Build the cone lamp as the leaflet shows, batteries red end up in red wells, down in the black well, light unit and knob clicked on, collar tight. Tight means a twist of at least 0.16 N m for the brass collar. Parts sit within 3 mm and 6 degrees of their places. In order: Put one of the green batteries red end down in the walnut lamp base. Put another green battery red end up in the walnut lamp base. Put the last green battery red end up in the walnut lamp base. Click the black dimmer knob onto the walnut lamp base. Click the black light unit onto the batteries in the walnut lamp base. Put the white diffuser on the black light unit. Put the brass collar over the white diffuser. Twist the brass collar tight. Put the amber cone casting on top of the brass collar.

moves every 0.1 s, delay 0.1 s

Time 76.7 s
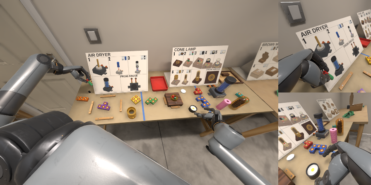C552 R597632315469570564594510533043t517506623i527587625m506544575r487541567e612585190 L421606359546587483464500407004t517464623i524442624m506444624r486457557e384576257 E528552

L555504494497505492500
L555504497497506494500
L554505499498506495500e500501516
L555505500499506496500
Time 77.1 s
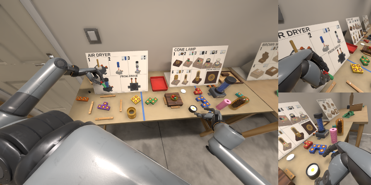C552 R597632315469570564594510533043t517506623i527587625m506544575r487541567e612585190 L444608357552582475457499410004t517464623i524442624m506444624r486457557e385578261 E528552

L555506500499506497500
L554506501499505498500
L555506501500505498500
L555506501501505500500
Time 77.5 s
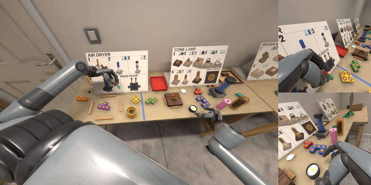C552 R597632315469570564594510533043t517506623i527587625m506544575r487541567e612585190 L468610356552579468449499414004t517464623i524442624m506444624r486457557e386578273 E528552

L555505500501505501500
L556505499502504502500
L555505498503503503500
L555504496504503504500
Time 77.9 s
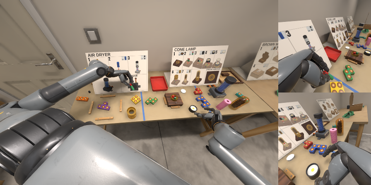C552 R597632315469570564594510533043t517506623i527587625m506544575r487541567e612585190 L491613355547582466443499418004t517464623i524442624m506444624r486457557e390576288 E528552

L556503495505503506500
L556502495506502507500
L556502494507501507500
L557502493507501508500t500487495m500507496
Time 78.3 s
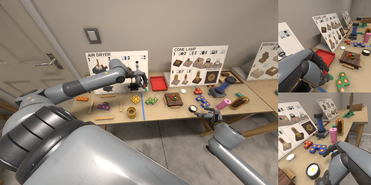C552 R597632315469570564594510533043t517506623i527587625m506544575r487541567e612585190 L515614353537588471440499420004t517464623i524442624m506444624r486457557e402581304 E528552

L558501492508500510500
L558500492509499511500
L557500492509498511500
L557500491509498512500
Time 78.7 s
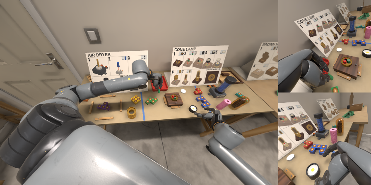C552 R597632315469570564594510533043t517506623i527587625m506544575r487541567e612585190 L538615350523596482441499420004t517464623i524442624m506444624r486457557e426589318 E528552

L556501490510498513500
L553501490510497513500
L544502492509497511500
L535503494507498509500
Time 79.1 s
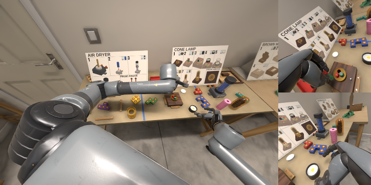C552 R597632315469570564594510533043t517506623i527587625m506544575r487541567e612585190 L560616347505600496444499417004t517464623i524442624m506444624r486457557e454589326 E528552

L522505497504498506500
L509508499
L501508500501500500500
L499505500
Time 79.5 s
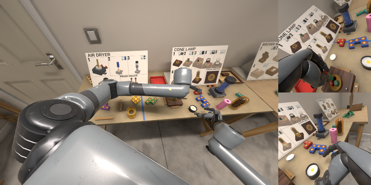C552 R597632315469570564594510533043t517506623i527587625m506544575r487541567e612585190 L565619346499600500445499416004t517464623i524442624m506444624r486457557e463589326 E528552

hold
L501500500
hold
L500500500501500498500
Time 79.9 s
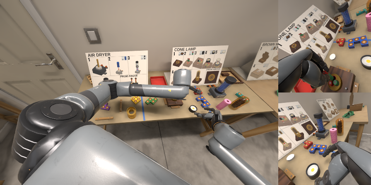C552 R597632315469570564594510533043t517506623i527587625m506544575r487541567e612585190 L566620346499600500445500416004t517464623i524442624m506444624r486457557e463589326 E528552

L499502501502500496500
L499504501502500495500
L499505500
L500505499
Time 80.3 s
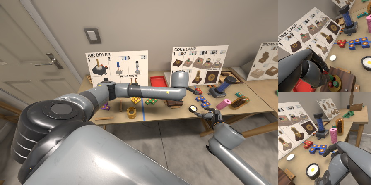C552 R597632315469570564594510533043t517506623i527587625m506544575r487541567e612585190 L566621346505600502445504416004t517464623i524442624m506444624r486457557e460591325 E528552

L500505500
L500505500
L500505500
L500505500
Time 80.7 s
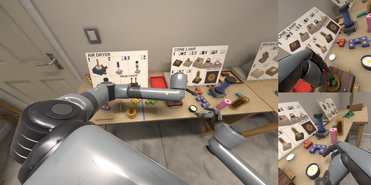C552 R597632315469570564594510533043t517506623i527587625m506544575r487541567e612585190 L566623346505600502445504416004t517464623i524442624m506444624r486457557e460591324 E528552

L500505500
L500505499
L500505499
L500505500
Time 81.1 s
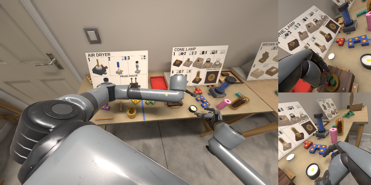C552 R597632315469570564594510533043t517506623i527587625m506544575r487541567e612585190 L566626346505600502445504416004t517464623i524442624m506444624r486457557e460592324 E528552

L499505500
L499505500
L500505500
L500504500
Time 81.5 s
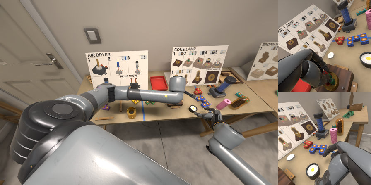C552 R597632315469570564594510533043t517506623i527587625m506544575r487541567e612585190 L566628346505600502445504416004t517464623i524442624m506444624r486457557e459593323 E528552

hold
hold
hold
Lt500494498i500504498m500504498
Lt499500500i500501500m500501500
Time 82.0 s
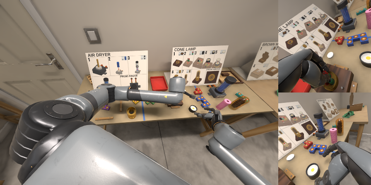C552 R597632315469570564594510533043t517506623i527587625m506544575r487541567e612585190 L566628346505600502445504416005t517464623i524443624m506444624r486457557e459593323 E528552

Lt500501500i500499500m500499500
Lt500501500i500498500m500498500
L500500500t500502500i500497500m500498500
Lt500503500i500497500m500497500
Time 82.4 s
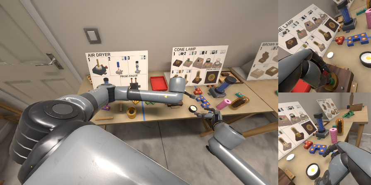C552 R597632315469570564594510533043t517506623i527587625m506544575r487541567e612585190 L566628346505600502445504416009t517466623i525440624m506442624r486457557e459593323 E528552

Lt500507500i501494500m500492500r500501504
Lt500508500m500493500r500501505
Lt500508500r500501505
Lr500501505
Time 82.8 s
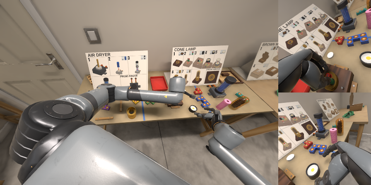C552 R597632315469570564594510533043t517506623i527587625m506544575r487541567e612585190 L566628346505600502445504416022t517473623i525435624m506435624r487458561e459593323 E528552

Lt500503501r500501505
L500499500t500498501r500501504e500496503
L500494500t500496500
L500486500t500496500
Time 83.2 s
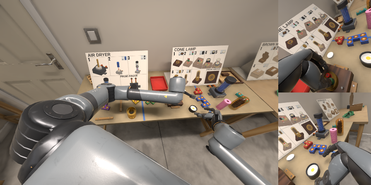C552 R597632315469570564594510533043t517506623i527587625m506544575r487541567e612585190 L566627346505600502445504416024t517474624i525434624m506434625r487459566e459592324 E528552

L500479500
L500473500
L500473500
L500478500
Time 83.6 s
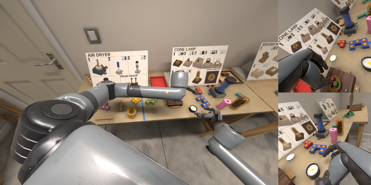C552 R597632315469570564594510533043t517506623i527587625m506544575r487541567e612585190 L566617346505600502445505416021t517472624i525434624m506434625r487459566e460589326 E528552

L500487500
L500494500
hold
hold
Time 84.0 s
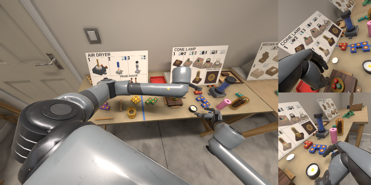C552 R597632315469570564594510533043t517506623i527587625m506544575r487541567e612585190 L566614346505600502445504416021t517472624i525434624m506434625r487459566e461588326 E528552

hold
Lt500504501i501494502m500504498
Lt500517502i502481503m500515486
Lt500531501i503470502m500523467
Lt501533498i503470498m500518457
Lt500526496i502478496m500508469
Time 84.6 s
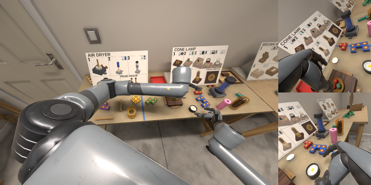C552 R597632315469570564594510533043t517506623i527587625m506544575r487541567e612585190 L566614346505600502445504416051t517498625i528405627m506457594r487459566e461588326 E528552

Lm500501485
Lt500507498m500500495
Lm500499496
Lm500499496
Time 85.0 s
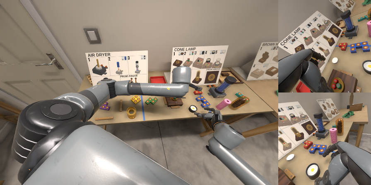C552 R597632315469570564594510533043t517506623i527587625m506544575r487541567e612585190 L566614346505600502445504416070t517512622i529395624m506457577r487459566e461588326 E528552

hold
hold
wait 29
L494502499498498498500t500490502i500504501
L487505498496496495500t500484502i499509501
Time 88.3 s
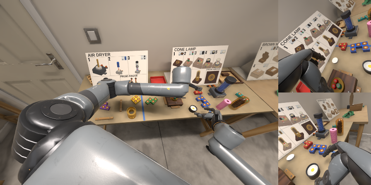C552 R597632315469570564594510533043t517506623i527587625m506544575r487541567e612585190 L565614346506600501446504416069t517511622i529396624m506456575r487459566e460589326 E528552

L477508499493494492500t500483501i499511501
L469509499491492490500t500487500i499512500e462513489
L460510500489490490500t500489500i499512500e454512485
L456510501489490490500t500487500i499512500e450510481
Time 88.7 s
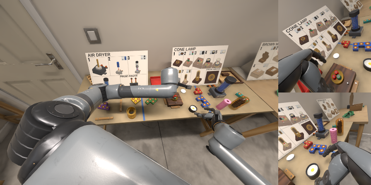C552 R597632315469570564594510533043t517506623i527587625m506544575r487541567e612585190 L553618345520598490457500410043t517493624i527411625m506456575r487459566e445594321 E528552

L451509503488490490500t500484500i499512500
L447508505487490492500t500487500i499512500
L446506507487490494500i499512500
L446504508487490495500t500505500i500502500
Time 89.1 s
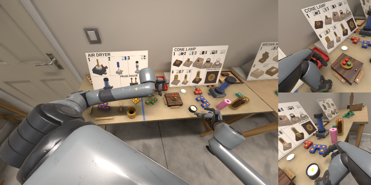C552 R597632315469570564594510533043t517506623i527587625m506544575r487541567e612585190 L532621347534591477470487405020t517477624i526425625m506456575r487459566e422595311 E528552

L446502508487491496500t500499499i500505499m500500499
L446500509487491498500t500501500i500503500m500500501
L446498509487491499500t500496500i500505500m500500501e465479480
L446497510486491500500t499500500i500500501m500500501
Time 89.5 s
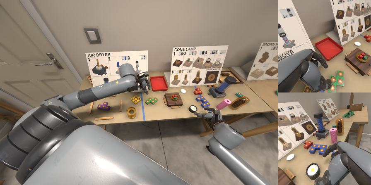C552 R597632315469570564594510533043t517506623i527587625m506544575r487541567e612585190 L509620350542584465482470406018t517478624i526430625m506456575r487459566e405589300 E528552

L447495510486490501500t500493499i499506499m500500498r500500499
L447494510486490502500t500499500i500502500m500500499r500500501
L448493509485490502500t500496500i499505499r500501500
L449491508484489503500t500501500i500499500m500500501r500500501
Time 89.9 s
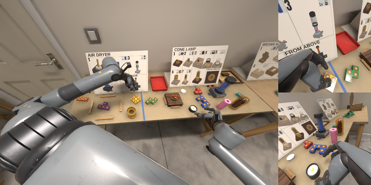C552 R597632315469570564594510533043t517506623i527587625m506544575r487541567e612585190 L486618354547576455496451413014t517475623i525433625m506456574r487460567e395582293 E528552

L451491506485488503500t500501500
L452491504486487503500
L452490501487487504500
L452490498488486504500
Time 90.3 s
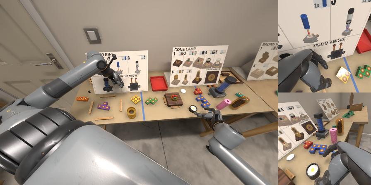C552 R597632315469570564594510533043t517506623i527587625m506544575r487541567e612585190 L466613356553568450514435426015t517476623i525432625m506456575r487460567e391578287 E528552

L452491494491484505500
L451493490495483506500
L452497487501484507500
L455501486506486509500
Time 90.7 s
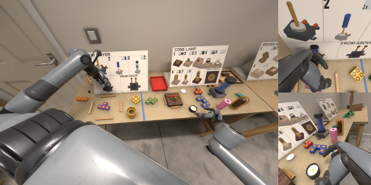C552 R597632315469570564594510533043t517506623i527587625m506544575r487541567e612585190 L445610352559570460536432436015t517476623i525432625m506456575r487460567e386577274 E528552

L458504489509489511500
L461506493510491513500
L463509498511493514500
L463511501511494515500
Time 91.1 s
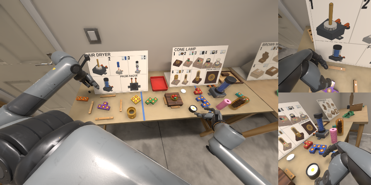C552 R597632315469570564594510533043t517506623i527587625m506544575r487541567e612585190 L428612350550584479556450434015t517476623i525432625m506456575r487460567e385577259 E528552

L463512504510496515500
L462513507510497516500
L461516511509499517500e498493489
L460518514509500518500e498493494
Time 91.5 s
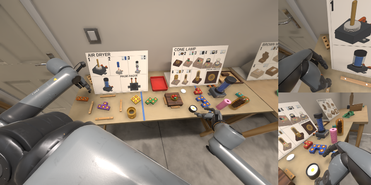C552 R597632315469570564594510533043t517506623i527587625m506544575r487541567e612585190 L411618354530595494567474430015t517476623i525432625m506456575r487460567e384575253 E528552

L461522516507501517500e499497499
L464526516506502515500e500500503
L474527513504502511500e500502504
L485525508502502507500
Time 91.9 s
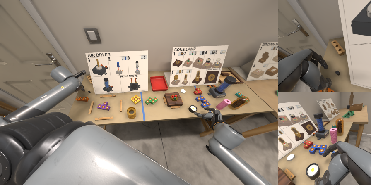C552 R597632315469570564594510533043t517506623i527587625m506544575r487541567e612585190 L396628360510600502568495427015t517476623i525432625m506456575r487460567e384574253 E528552

L494519504
L498513501
L499507500
hold
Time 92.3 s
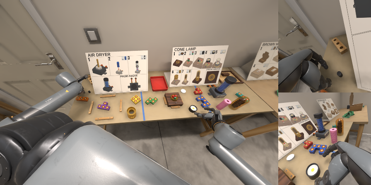C552 R597632315469570564594510533043t517506623i527587625m506544575r487541567e612585190 L394634361507600502568497426015t517476623i525432625m506456575r487460567e385576254 E528552

hold
hold
L502501500t500498500i500501500
L503502501t500493499i499506499m500500498r500500498
L504502502t500498500i500502500m500500499r500500499
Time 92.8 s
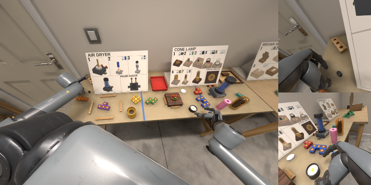C552 R597632315469570564594510533043t517506623i527587625m506544575r487541567e612585190 L394635362507600503568497427012t517474623i525434624m506456575r487459567e385576254 E528552

L504502503t501493499i500507499m500500498r500500498
L504503503t500503501i500497501m500500501r500500501
L504503502
L504503502
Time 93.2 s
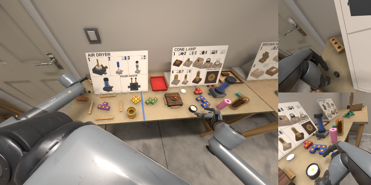C552 R597632315469570564594510533043t517506623i527587625m506544575r487541567e612585190 L396636363507600502568497427010t517472623i525435625m506456574r487460566e385577256 E528552

L504503502
L503503503
L503503502
L503503502
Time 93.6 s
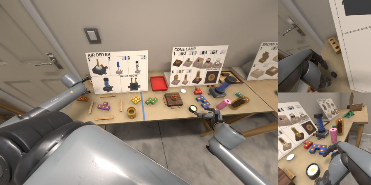C552 R597632315469570564594510533043t517506623i527587625m506544575r487541567e612585190 L398637364507600502568497427013t517474624i525433625m506456575r487459567e385578257 E528552

L503504502
L503504502
L503504501
L503504501
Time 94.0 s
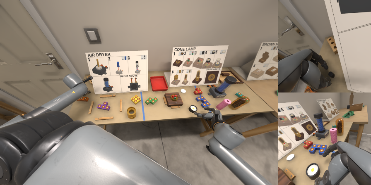C552 R597632315469570564594510533043t517506623i527587625m506544575r487541567e612585190 L399639365507600502568497427013t517474624i525433625m506456575r487459567e386579258 E528552

L502505501
L502505501
L502505501
L501505501
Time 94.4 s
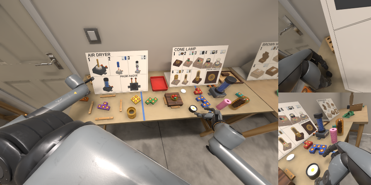C552 R597632315469570564594510533043t517506623i527587625m506544575r487541567e612585190 L400641365507600502568497427013t517474624i525433625m506456575r487459567e386580259 E528552

L501505501
L501505500
L500500499i500499500
hold
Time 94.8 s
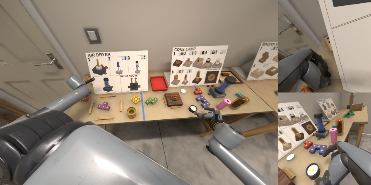C552 R597632315469570564594510533043t517506623i527587625m506544575r487541567e612585190 L400642365507600503568497427013t517474624i525433625m506456575r487459567e386581260 E528552

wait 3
L500500500
Lt500496500i500503500
L501499500t500494500i500505500
L502498500
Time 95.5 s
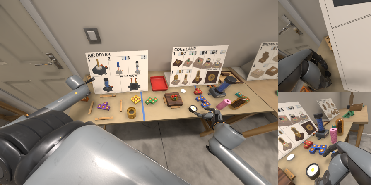C552 R597632315469570564594510533043t517506623i527587625m506544575r487541567e612585190 L400642365507600503568497427011t517473624i525434625m506456575r487459567e386581259 E528552

Lt500495500i500505500
Lt500495500i500505500
Lt500495500i500505500
Lt500499500i500502500
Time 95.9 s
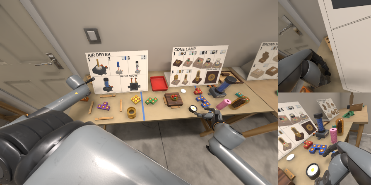C552 R597632315469570564594510533043t517506623i527587625m506544575r487541567e612585190 L400641365507600503568497427003t517467624i525439625m506456575r487459567e386581259 E528552

Lt501496498i500505498
L500500500t501492497i499508497m500500497r500500497
Lt501489496i499510496
Lm500500497
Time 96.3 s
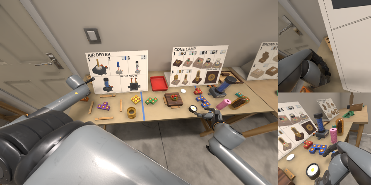C552 R597632315469570564594510533043t517506623i527587625m506544575r487541567e612585190 L400641365507600502568497427001t516466623i525441625m506456573r487459565e386581259 E528552

Lt502490497m500500497r500500497
Li499510497m500500497r500500497
Lm500500497
Lm500500497r500500497
